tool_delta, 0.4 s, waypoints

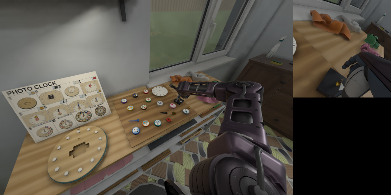R 254 510 552, -12 98 14, 75 0 67, 46, tips 13 0 105, 13 79 105, 5 37 63, -8 34 56, -18 33 50. Base. Camera 555, 0 67 74, 100 0 0

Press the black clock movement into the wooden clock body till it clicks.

R497500522500500500499t500500500m500499500r500500499l500500500 B500500500
